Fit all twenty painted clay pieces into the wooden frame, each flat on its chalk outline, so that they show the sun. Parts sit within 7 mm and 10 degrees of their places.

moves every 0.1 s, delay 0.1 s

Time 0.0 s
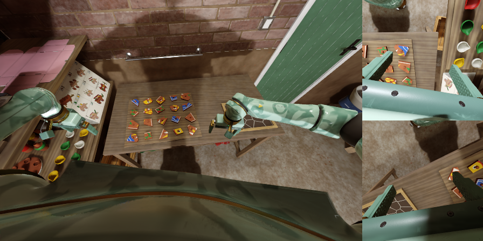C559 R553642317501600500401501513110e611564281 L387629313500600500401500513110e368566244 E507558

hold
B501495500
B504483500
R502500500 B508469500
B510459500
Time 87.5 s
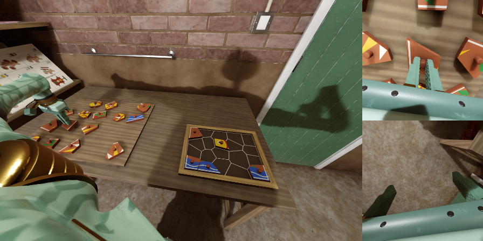C543 R617576232500600500453500588110e619539162 L354609368500600500405500532012e381545299 E537542

L531485492499518499500e490504481
L536492491499520500500e492505481
L538497491500520499500
L538500490500519499500
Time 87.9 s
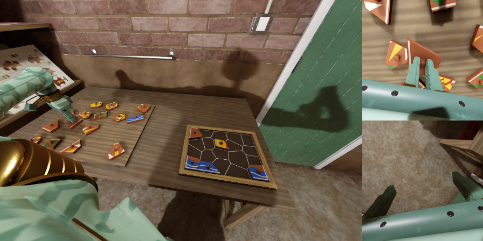C543 R618578233500600500453500588110e620540163 L367605365499600500417499556012e377548292 E537542

L538500491500519499500
L538500491499520499500
L538500491499520499500e499502496
L538500491499520499500e500503498
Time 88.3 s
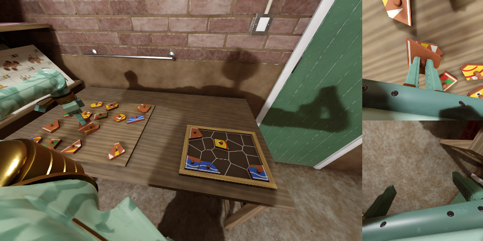C543 R617577233500600500453500588110e620540163 L383604361500600500436500577012e376548288 E537542

L539500491500520499500e500501500
L539499491500519499500e500501500
L538499491500519499500e501501503
L538500491499520499500e502501506
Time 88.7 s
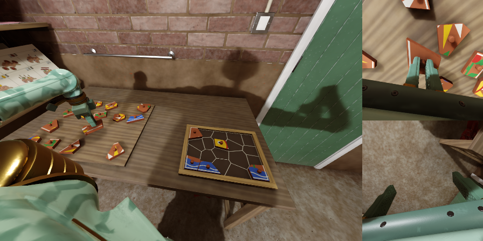C543 R617577233500600500453500588110e620540163 L399604357500600500461500592012e376548288 E537542

L538500491499520500500
L537500491500519500500
L537500491500519499500
L538499491500519499500
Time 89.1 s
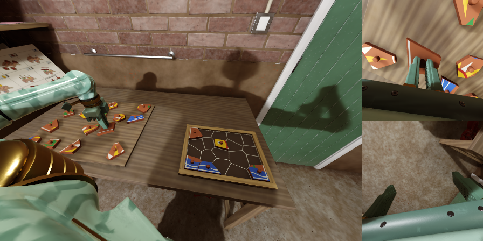C543 R617577233500600500453500588110e620540163 L416604353500600500490500599012e377547292 E537542

L538499491500519500500e506502516
L537499491500519500500
L536499492500520499500
L537500491500520499500
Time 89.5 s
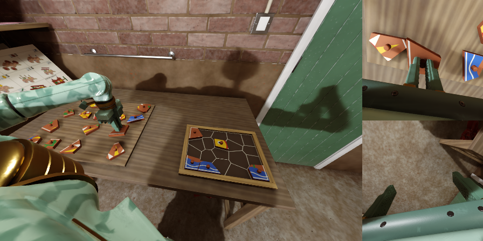C543 R617577233500600500453500588110e620540163 L432604349500600500519500598012e380547299 E537542

L537499491500519500500
L537499491500519500500
L537499491500519499500
L537499491500519499500
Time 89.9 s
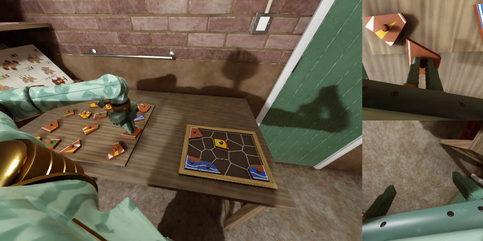C543 R617577233500600500453500588110e619540163 L448604345500600500547500588012e386544309 E537542

L537499492500519500500
L537499492500519500500
L537499491500519499500
L536498491500519499500
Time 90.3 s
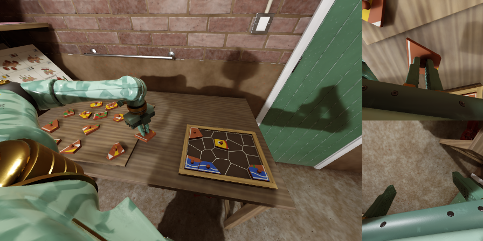C543 R617577233500600500453500588110e619540163 L462604342499600500568500573012e394542318 E537542

L536498491500519500500
L537499492500519500500e532492524
L537500492500519499500
L537499492500519499500
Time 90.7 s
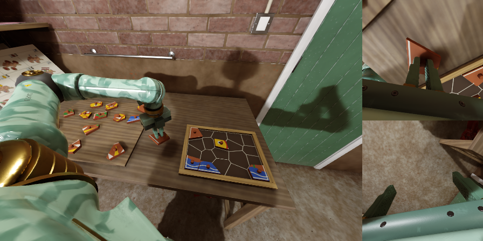C543 R617577233500600500453500588110e619540163 L481604337500600500588501548012e410539331 E537542

L537499491500520499500
L537498491500520500500
L536499491500519500500
L536501491501519499500
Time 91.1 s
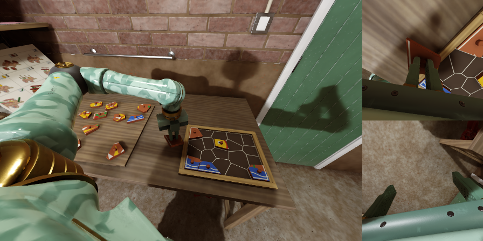C543 R617577233500600500453500588110e619540163 L497604333499600499598501519012e427538338 E537542

L536503492501519499500
L532506493500519499500
L526509494500519499500
L518511495500519499500
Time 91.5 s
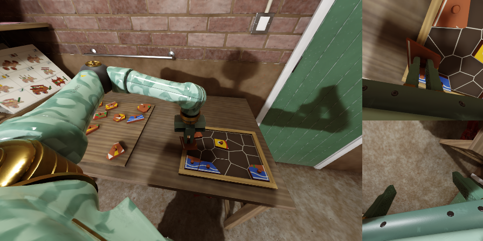C543 R617577233500600500453500588110e619540163 L511606330500600500600500490012e441540341 E537542

L511511497500518500500
L506510499501515500500
L502508499501512499500
L500504500500507499500
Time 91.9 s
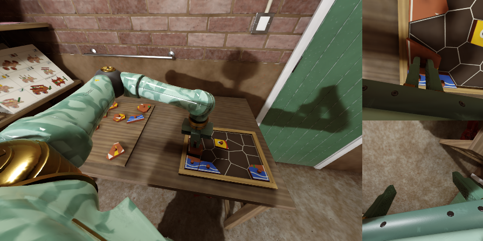C543 R617577233500600500453500588110e619540163 L516611329500600500594500466012e445544341 E537542

L499502500
hold
hold
hold
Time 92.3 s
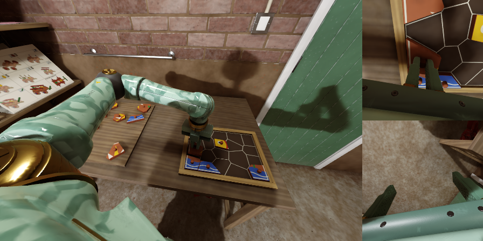C543 R617577233500600500453500588110e619540163 L516612329500600500592500462012e445545341 E537542

L499500499
L498501499
L497502499
L497502500
L498503500
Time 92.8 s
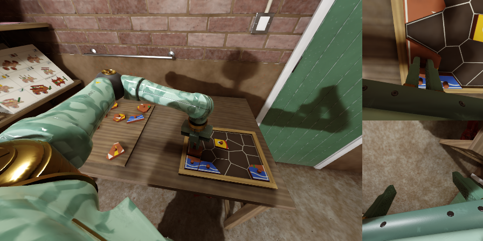C543 R617577233500600500453500588110e619540163 L516613329500600500593500462012e444545341 E537542

L499504499
L500505499
L500505499
L499504500
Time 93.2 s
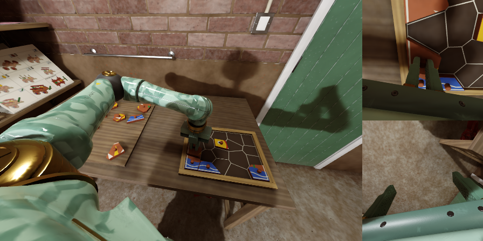C543 R617577233500600500453500588110e619540163 L515615328500600500593500462012e444547341 E537542

L498504500
L498503499
L499503499
L500502500
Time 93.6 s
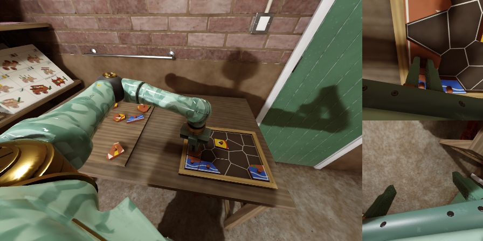C543 R617577233500600500453500588110e619540163 L515617328500600500593500462012e444548341 E537542

L500499500
hold
hold
hold
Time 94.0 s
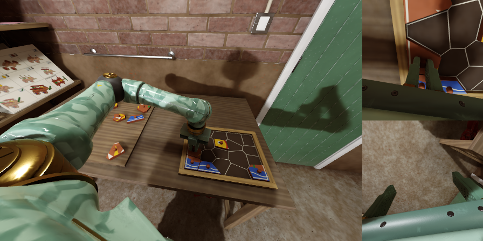C543 R617577233500600500453500588110e619540163 L515617328500600500593500462012e444548341 E537542

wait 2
L500500499500500500519
hold
L499499500
L499499500
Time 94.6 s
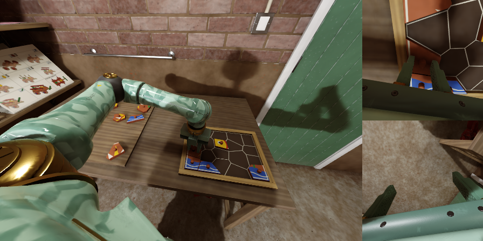C543 R617577233500600500453500588110e619540163 L515617328500600500593500462031e444548341 E537542

hold
L500492499
L499482500
L492473501500498500500
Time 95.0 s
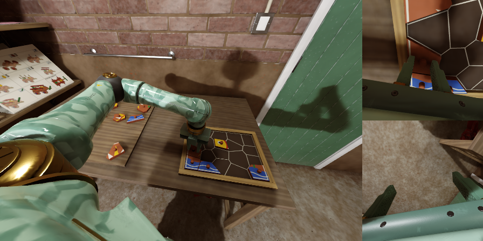C543 R617577233500600500453500588110e619540163 L515614328500600500593500462031e443546341 E537542

L483468502500495500500
L469473503500491500500
L456482505500489500500
L448491506499488501500
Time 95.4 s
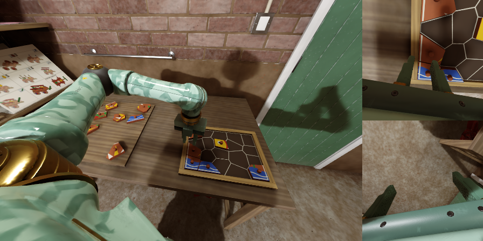C543 R617577233500600500453500588110e619540163 L505603330501600500596499471031e429540339 E537542

L446497507499487501500
L446500506500487501500
L446501506500487501500
L446500507500487500500
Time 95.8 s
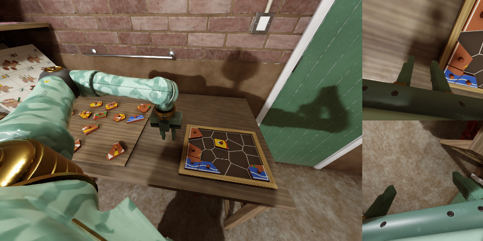C543 R617577233500600500453500588110e619540163 L482601333500600500599500490031e406541328 E537542

L445500507500488500500
L445501506499488501500
L446501505499487501500
L446500503500487501500e466507456
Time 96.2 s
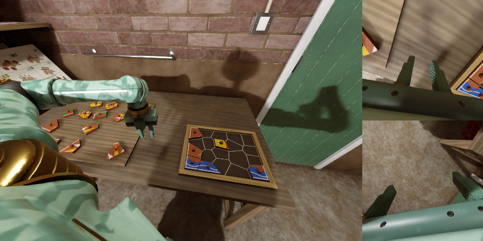C543 R617577233500600500453500588110e620540163 L459601336501600500600499508031e387543311 E537542

L445500501500488501500e471508453
L445500501500488501500e475507453
L445500501500487501500e480506454
L446500501500487500500e485507457
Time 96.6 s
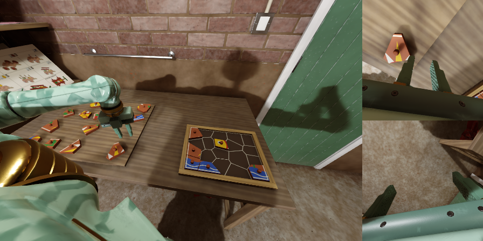C543 R617577233500600500453500588110e620540163 L436602338501600500596499527031e377547290 E537542

L446500501500488501500
L446500500500488501500
L446500500500487501500e494504468
L446500501500487501500e497506475
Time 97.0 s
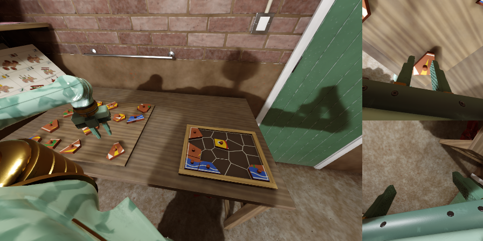C543 R617577233500600500453500588110e620540163 L412601338500600500589500545031e373548275 E537542

L446500501500488501500e498506478
L446500501500488501500e499504483
L446500501500487500500e500504489
L446500501501487501500
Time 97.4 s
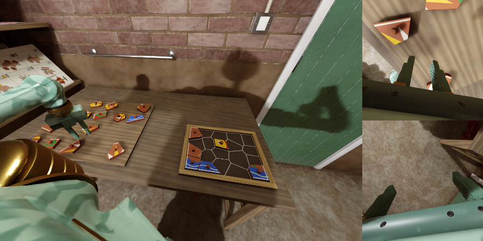C543 R617576233500600500453500588110e620540163 L389601338500600499579500561031e372550267 E537542

L446500501501488501500
L445500501500488501500
L446500501500487501500e500503508
L451502501500487501500e501507509
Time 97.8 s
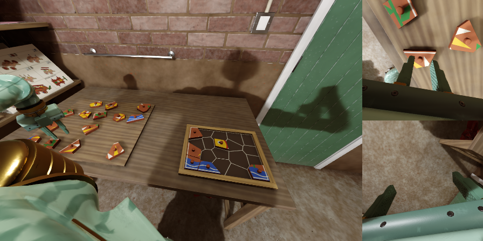C543 R617576233500600500453500588110e619539163 L365601339501600500566500575031e372551267 E537542

L457504501500488501500
L468506502500490501500
L481507502500492501500
L491505501500495501500
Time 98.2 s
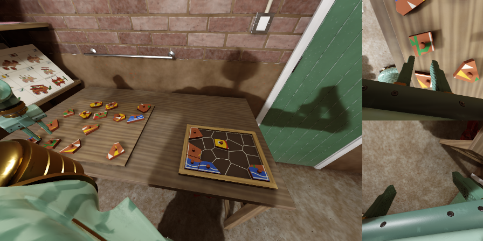C543 R617577233500600500453500588110e619540163 L349603339501600499553500585031e373552271 E537542

hold
hold
hold
hold
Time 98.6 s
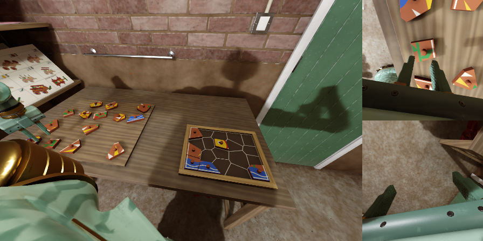C543 R617577233500600500453500588110e619540163 L348604340500600499550500586031e373553271 E537542

L498508502
L496516504
L497519503
L499518501
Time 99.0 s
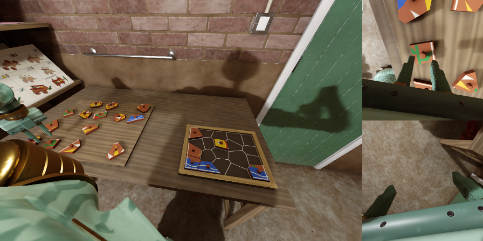C543 R617577233500600500453500588110e620540163 L347609341500600499550500586031e373555273 E537542

L499514500
L500510500
L500507500
L500504500
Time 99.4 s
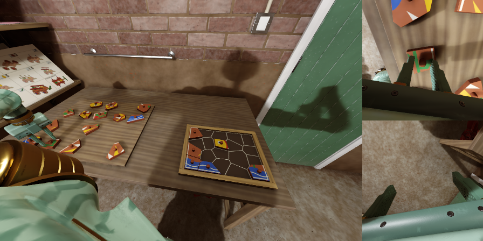C543 R617577233500600500453500588110e620540163 L346615341500600499550500586031e374557273 E537542

hold
hold
L500500500501500500469
hold
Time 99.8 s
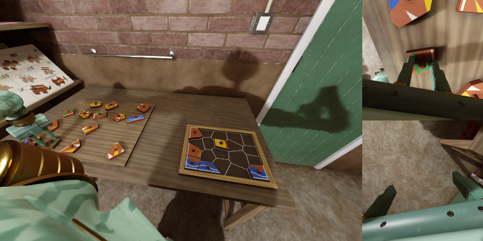C543 R617577233500600500453500588110e619540163 L346615341500600500550500586024e374557273 E537542

L500499499500500500500
hold
hold
L500500500
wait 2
L500490500
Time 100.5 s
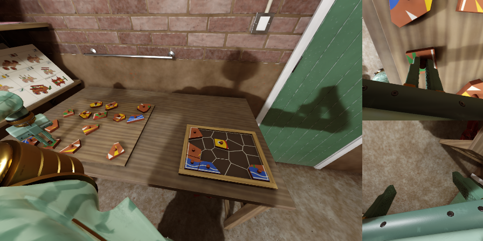C543 R617577233500600500453500588110e620540163 L346615341500600500550500586012e374557273 E537542

L503480500e499495498
L514475499500503500500
L527475499500505500500
L540482499500508500500
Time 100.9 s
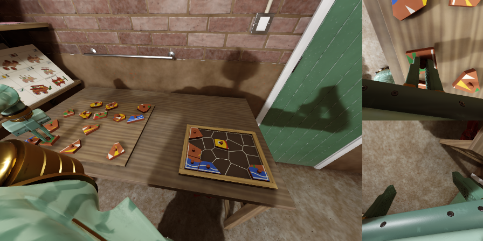C543 R617577233500600500453500588110e620540163 L352606341499600501554500584012e373554270 E537542

L550490499499510500500
L555496498499510499500e499496493
L556499498500510499500e500500498
L555500498500511499500e500498501
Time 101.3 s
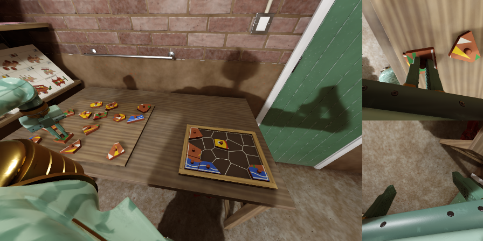C543 R617577233500600500453500588110e620540163 L375604340499600500565500576012e372552267 E537542

L555500498499511499500e500496507
L556499499499511499500e500497511
L556500499500511499500
L556500499500510499500
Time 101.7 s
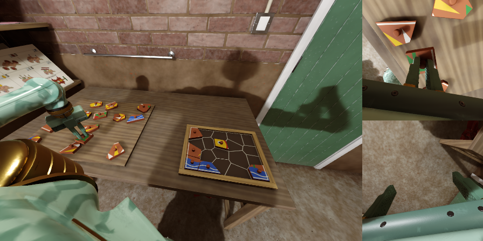C543 R617577233500600500453500588110e620540163 L398604339499600500577501564012e372550271 E537542

L556500498500510499500e503494525
L556500498499511499500e505497530
L555499499499511499500e507495535
L555499499500511499500e511495539
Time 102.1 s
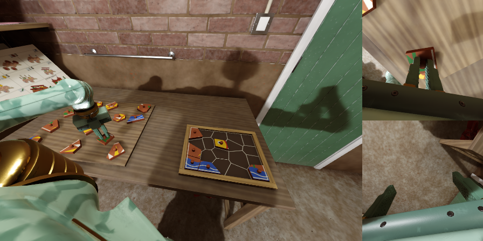C543 R617577233500600500453500588110e620540163 L422604338499600500586501551012e374547283 E537542

L556499498500511499500e514494542
L556500498500510499500e518496545
L555500499500510500500
L555499498500511500500
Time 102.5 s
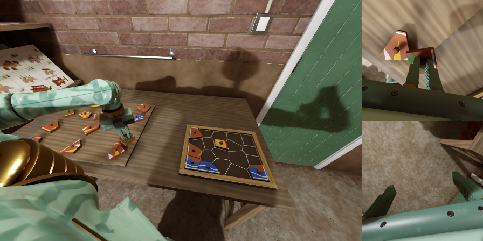C543 R617577233500600500453500588110e620540163 L446604337499600500593501537012e382545303 E537542

L555499496500511499500
L554499494500510499500
L554499493500510499500
L555499492500511499500
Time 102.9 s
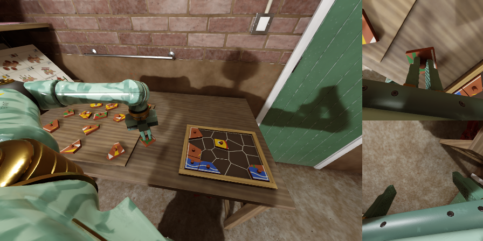C543 R617577233500600500453500588110e620540163 L470604335499600500598501522012e398542322 E537542

L555499492500511499500
L554500492500511500500
L554500492500510500500e555494527
L555499492500510499500
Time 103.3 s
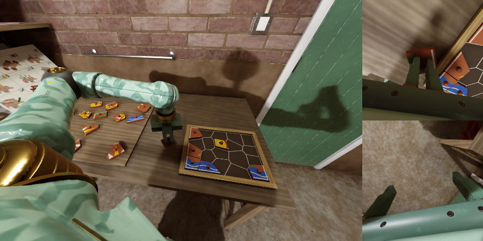C543 R617577233500600500453500588110e620540163 L493604331499600500600501506012e422540336 E537542

L555498492500511499500
L554499492500511499500
L554499492500510499500
L554499492501510499500
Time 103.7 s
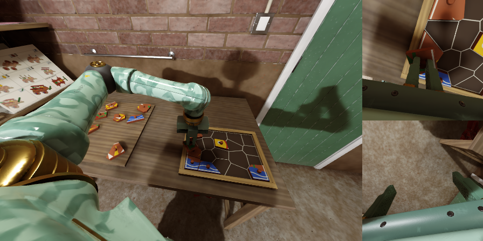C543 R617577233500600500453500588110e619540163 L514604327499600499600501491012e440539341 E537542

L555499493501511499500
L555499493500511499500
L554499492500510499500
L554499493501510499500
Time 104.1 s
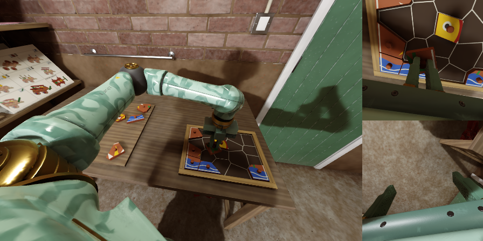C543 R617577233500600500453500588110e619540163 L540604323499600499597501474012e470541339 E537542

L554499493501511499500
L555500493500511499500
L554501493500510499500
L548503494501510498500
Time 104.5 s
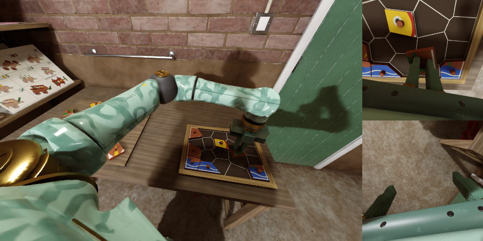C543 R617577233500600500453500588110e619540163 L564605319498600499591501459012e492544329 E537542

L541506495501511498500
L531510497501511499500
L521513498501510499500
L512512500501508499500
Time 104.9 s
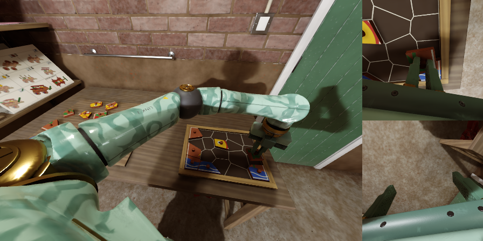C543 R617577233500600500453500588110e619540163 L578609317499600499584500445012e505549319 E537542

L505510501501507499500
L501507501
L500504501
hold
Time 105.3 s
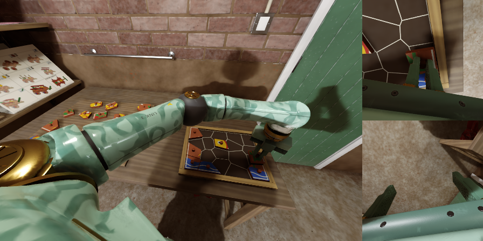C543 R617577233500600500453500588110e619540163 L579612317500600500580500440012e506551317 E537542

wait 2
L499500500
L500502502
L501504502
L501505501
